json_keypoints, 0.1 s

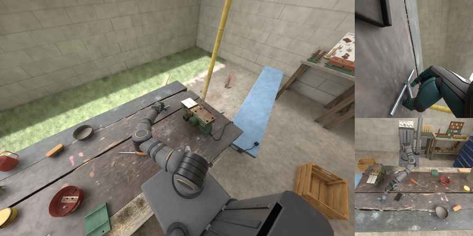R 626 -247 812, -5 -62 -78, 97 -20 10, 20, tips 11 15 104, 12 59 105, 5 37 58. Base. Head -38 52. Camera -1 112 1560, 49 -39 -78, -62 -78 0
{"arm": {"points": [631.0, -172.6, 906.0, 606.1, -243.5, 810.3, 645.0, -251.5, 814.5], "thumb": [11.0, 15.5, 103.6], "index": [12.3, 59.5, 105.1], "middle": [5.4, 36.5, 57.7]}, "base": [0.0, 0.0, 0.000], "head": [-0.669, 0.899]}

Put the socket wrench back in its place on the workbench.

{"arm": {"points": [630.8, -163.2, 922.7, 602.5, -233.2, 826.6, 648.2, -242.7, 831.5], "thumb": [14.0, 7.5, 103.6], "index": [12.3, 61.5, 105.1], "middle": [5.4, 36.5, 61.7]}, "base": [0.2, 0.0, 0.000], "head": [-0.667, 0.899]}
